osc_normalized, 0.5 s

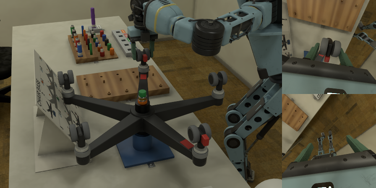R 402 -159 455, 0 0 -100, 0 -100 0, 110. L 493 372 202, 0 -1 -100, -85 -52 1, 61. Base. Camera 168 1633 803, 22 -83 -52, -97 -25 0

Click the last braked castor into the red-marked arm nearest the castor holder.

[0.000, 0.000, 0.000, 0.000, 0.000, 0.000, -1.00, -0.034, -0.011, 0.375, 0.000, 0.000, 0.000, -0.11, 0.000, 0.000, 0.000]
